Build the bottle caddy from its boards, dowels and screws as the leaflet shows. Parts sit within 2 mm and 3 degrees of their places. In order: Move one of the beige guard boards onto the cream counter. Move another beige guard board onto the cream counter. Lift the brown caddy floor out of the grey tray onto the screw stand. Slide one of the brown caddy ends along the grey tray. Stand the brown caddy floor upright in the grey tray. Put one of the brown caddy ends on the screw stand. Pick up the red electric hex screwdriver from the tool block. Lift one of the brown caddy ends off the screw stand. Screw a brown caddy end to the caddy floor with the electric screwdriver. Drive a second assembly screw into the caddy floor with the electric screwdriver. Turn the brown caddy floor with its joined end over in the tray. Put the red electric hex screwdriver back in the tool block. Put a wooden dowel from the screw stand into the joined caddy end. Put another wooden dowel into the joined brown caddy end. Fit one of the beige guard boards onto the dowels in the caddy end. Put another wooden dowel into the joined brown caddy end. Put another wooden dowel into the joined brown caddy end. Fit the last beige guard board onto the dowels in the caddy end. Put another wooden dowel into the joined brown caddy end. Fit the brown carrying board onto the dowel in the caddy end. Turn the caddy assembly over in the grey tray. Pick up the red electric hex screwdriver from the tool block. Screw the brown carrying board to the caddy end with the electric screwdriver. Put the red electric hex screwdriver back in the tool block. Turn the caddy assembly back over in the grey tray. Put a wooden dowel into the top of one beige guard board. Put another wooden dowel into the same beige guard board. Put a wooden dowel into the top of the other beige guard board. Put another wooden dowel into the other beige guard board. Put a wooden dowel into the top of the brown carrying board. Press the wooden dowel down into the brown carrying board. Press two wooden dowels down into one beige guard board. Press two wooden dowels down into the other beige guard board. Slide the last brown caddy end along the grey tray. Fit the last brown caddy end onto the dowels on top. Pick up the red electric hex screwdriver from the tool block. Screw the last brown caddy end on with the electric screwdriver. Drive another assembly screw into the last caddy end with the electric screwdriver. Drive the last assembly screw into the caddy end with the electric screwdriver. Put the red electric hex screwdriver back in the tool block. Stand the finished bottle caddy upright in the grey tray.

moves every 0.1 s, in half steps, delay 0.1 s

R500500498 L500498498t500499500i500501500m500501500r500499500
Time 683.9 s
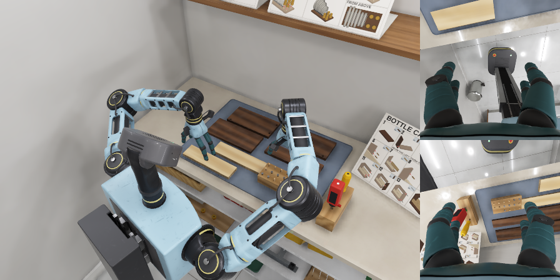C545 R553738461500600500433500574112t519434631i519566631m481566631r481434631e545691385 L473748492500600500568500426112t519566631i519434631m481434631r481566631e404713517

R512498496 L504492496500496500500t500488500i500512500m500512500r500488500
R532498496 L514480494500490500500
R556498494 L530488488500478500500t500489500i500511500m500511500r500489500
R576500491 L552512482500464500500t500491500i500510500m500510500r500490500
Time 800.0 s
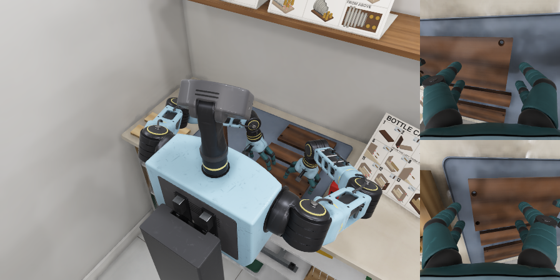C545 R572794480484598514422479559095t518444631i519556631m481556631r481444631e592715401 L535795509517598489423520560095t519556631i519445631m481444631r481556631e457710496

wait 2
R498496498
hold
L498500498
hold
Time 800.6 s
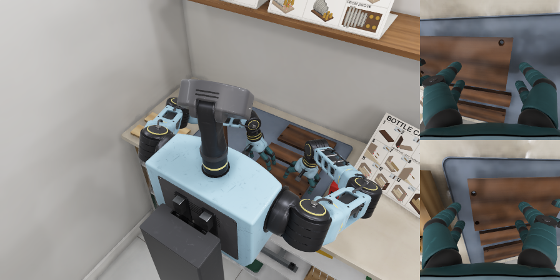C545 R572794480484598514422479559095t518444631i519556631m481556631r481444631e592715401 L535795509517598489423520560095t519556631i519444631m481444631r481556631e457710496

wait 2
R500480496 L496480498
R502466496 L496464498
R502466496 L496464498
hold
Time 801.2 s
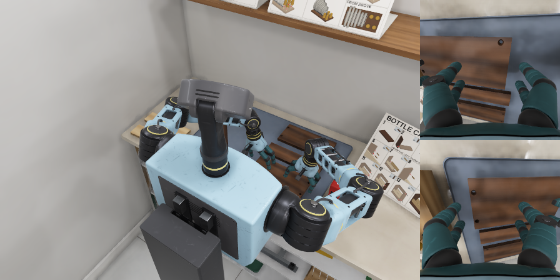C545 R572792480485598514422479559095t518444631i519556631m481556631r481444631e593714400 L534792509517598489423520560095t519556631i519444631m481444631r481556631e456709497

hold
hold
hold
hold
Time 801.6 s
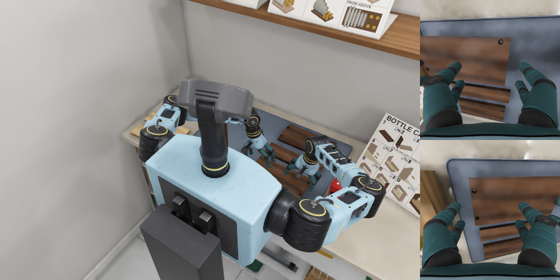C545 R572789480484598514422479559095t518444631i519556631m481556631r481444631e594713400 L534790509517598489423520560095t519556631i519444631m481444631r481556631e455708497

hold
R500498496
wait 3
R500476498500492498500t500512500i500489500m500488500r500513500
R500450498500484496500
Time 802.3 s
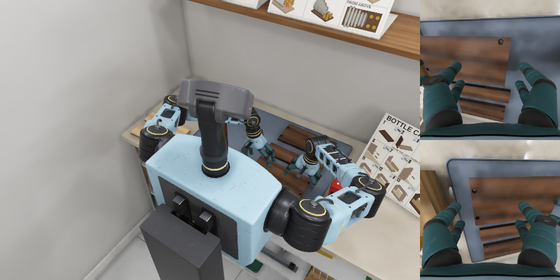C545 R572789480484598514422479559095t518444631i519556631m481556631r481444631e594713400 L534790509517598489423520560095t519556631i519444631m481444631r481556631e455708497

R500420498498476492500t500512500i500489500m500488500r500512500
R498402496498470490500t500511500i500490500m500489500r500512500
R500384494496462488500t500505500i500490500m500495500r500505500e516442510
R508376486496456488500t500505500i500496500m500495500r500505500e520436504
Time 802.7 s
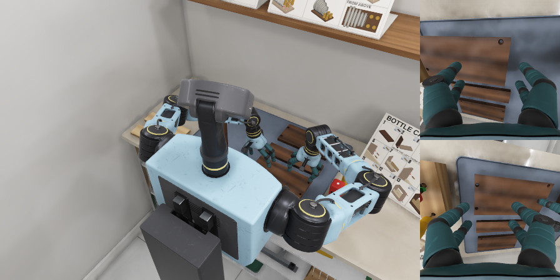C545 R572776480487599511413483547066t518460631i519542632m481541631r481460631e596708400 L534790509517598489423520560095t519556631i519444631m481444631r481556631e455708497

R534388464494450486500t500503500i500496500m500496500r500503500e530436484
R558410438494446486500t500504500i500496500m500495500r500506500
R579446415492446486500t500512498i500483497m500483497r500518497
R589474405492450488500t500504499i500495499m500494499r500506499
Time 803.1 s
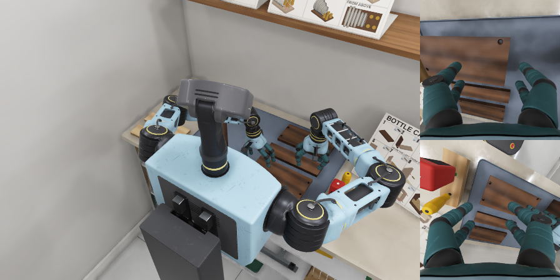C545 R579758473493600506402492520056t518464631i519537632m481536631r481464631e601698397 L534790509517598489423521560095t519556631i519444631m481444631r481556631e455708497

R587490407492458490500t500498500i500502500m500502500r500497500
R579498417494464492500
R563504432494470494500
R550510446494476496500
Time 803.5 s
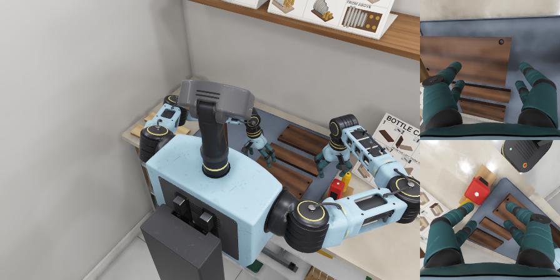C545 R593756459498600502400498495053t518465631i519535631m481534631r481466631e608695384 L534790509517598489423520560095t519556631i519444631m481444631r481556631e455708497

R532518464496486496500
R516522480498492498500
hold
R500508498
